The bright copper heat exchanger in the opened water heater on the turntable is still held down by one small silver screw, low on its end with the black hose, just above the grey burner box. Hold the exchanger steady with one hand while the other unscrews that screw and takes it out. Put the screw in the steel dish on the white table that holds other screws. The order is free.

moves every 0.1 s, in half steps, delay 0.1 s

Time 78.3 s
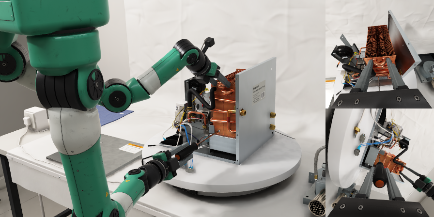C518 R514630536562500579474405520030e457619430 L547587570551558564579500438041e462576518

R503498505497500495500
R501498504473500464500
R501496506445500430500
R499496506421500400500
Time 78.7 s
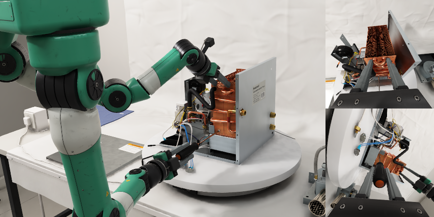C518 R515630536562500579473406521030e457619431 L547587570551557564579500438041e462576518

R499496508411500387500
R499496508407500382500
R499498508412500387500
R499498508436500419500
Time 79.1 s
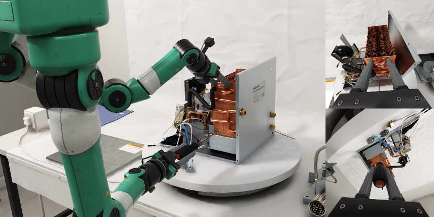C518 R514630537562500578434446552030e457619431 L547587570551557564579500438041e462576518

R499498506462498452500
hold
R501498506495498493500
hold
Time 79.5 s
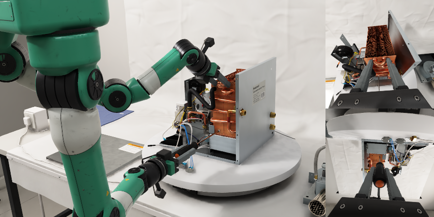C518 R514630537562500578422498562030e457619431 L547587570551557564579500438041e462576518

hold
hold
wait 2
R503498506495498493500
R501498508471498464500
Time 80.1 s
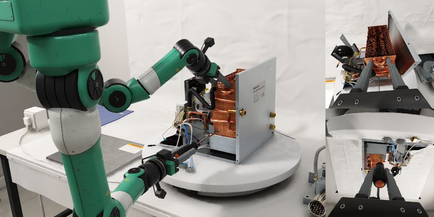C518 R514630537562500578422499562030e457619431 L547587570551557564579500438041e462576518

R501500508443498428500
R499500510419500398500
R499502510409498385500
R499502510405498380500
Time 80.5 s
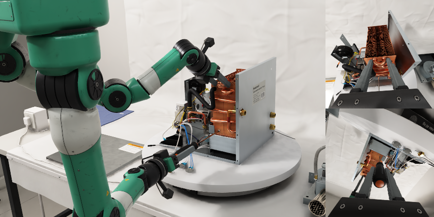C518 R514630537562500578430545556030e457619431 L547587570551557564579500438041e462576518

R501504508405498380500
R501504508405498380500
R501506508405498380500
R503506506403500380500
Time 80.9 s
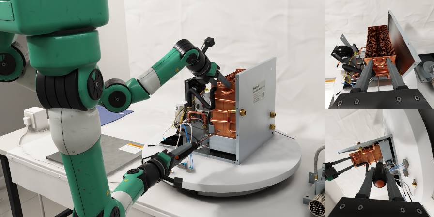C518 R514630537562499578479596517030e457619432 L547587570551557564579500438041e462576518

R503506506403500380500
R505504507403500380500
R505504505403500382500
R507504505403500382500
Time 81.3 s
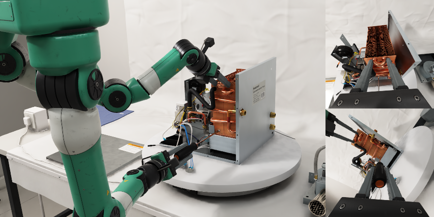C518 R514631537562499578542585467030e457619432 L547587570551557564579500438041e462576518

R508504503403500382500
R508504503403500380500
R508502503403500380500
R508500503403500380500
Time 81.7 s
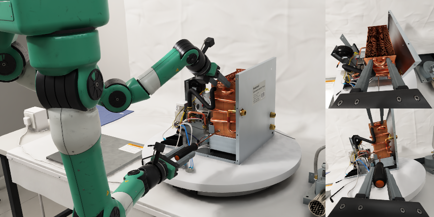C518 R514631537562500579577518439030e457619432 L547587570551557564579500438041e462576518

R508500503403500380500
R508498503405500380500
R508498503405500380500
R508496503405500380500
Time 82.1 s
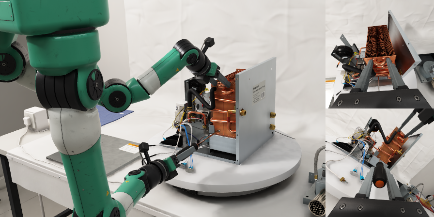C518 R514631537562500579562439451030e457619431 L547587570551557564579500438041e462576518

R505496505409500387500
R505496505433500416500
hold
R503500506485500480500
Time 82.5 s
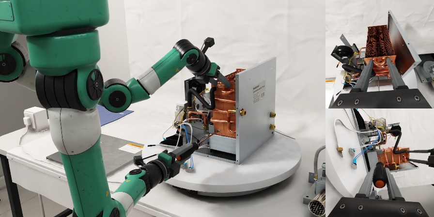C518 R515630536562500579515402488030e457619431 L547587570551557564579500438041e462576518

hold
R503500506
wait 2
R500500498
R499500494503500505500
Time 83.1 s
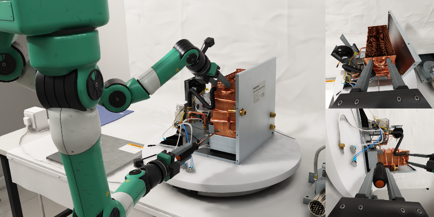C518 R515631536562500579510401491030e457619431 L547587570551557564579500438041e462576518

R497502492527500536500
R497504495557500572500
R496504499579500600500
R497506504588500611500
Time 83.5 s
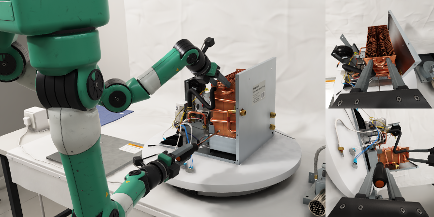C518 R514631535562500579525405480030e457619430 L547587570551558564579500438041e462576518

R495504503591500615500
R495504503591500617500
R495502503593500618500
R495500505591500617500
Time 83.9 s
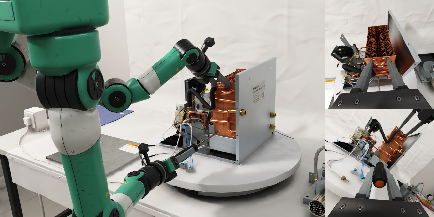C518 R514632536562500579571457444030e457619430 L547587570551558564579500438041e462576518

R495498505593500618500
R495498505591500617500
R495496505593500618500
R495496505591500615500
